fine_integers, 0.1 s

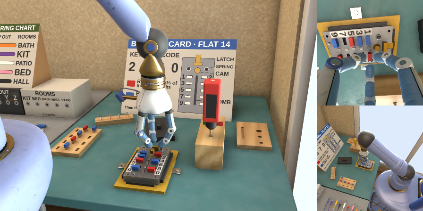R 412 -215 833, 1 3 -100, 82 -57 -1, 18, tips 0 -17 147, 15 8 147, -15 8 147. Base. Camera -249 -402 1197, 90 23 -36, 24 -97 -4
41198,-21532,83327,-27646,-14471,-270,1782,0,-1716,14670,1452,835,14663,-1473,816,14658,0,0,0

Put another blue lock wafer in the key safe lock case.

41309,-17590,84270,-29038,-11515,-255,1777,0,-1738,14712,1432,833,14663,-1413,786,14604,0,1,0
